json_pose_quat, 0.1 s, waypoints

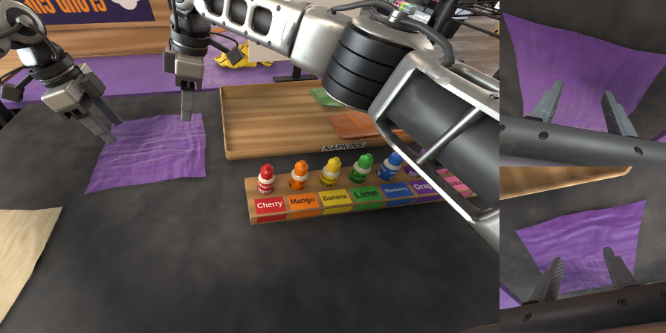R 549 71 103, -2 26 -97, -100 -6 0, 56. L 540 240 69, 2 -25 -97, 100 5 0, 55. Base. Head -8 48. Camera 118 -11 367, 66 -9 -74, -14 -99 0
{"right": {"position": [0.549, 0.071, 0.103], "rotation": [0.090, -0.721, 0.681, 0.096], "gripper": 0.056}, "left": {"position": [0.540, 0.240, 0.069], "rotation": [0.091, 0.684, 0.719, -0.085], "gripper": 0.055}, "base": [0.000, 0.000, 0.000], "head": [-0.138, 0.837]}

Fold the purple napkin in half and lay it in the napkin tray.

{"right": {"position": [0.549, 0.082, 0.068], "rotation": [0.093, -0.700, 0.702, 0.093]}, "left": {"position": [0.539, 0.264, 0.058], "rotation": [0.087, 0.687, 0.717, -0.082]}, "head": [-0.141, 0.835]}
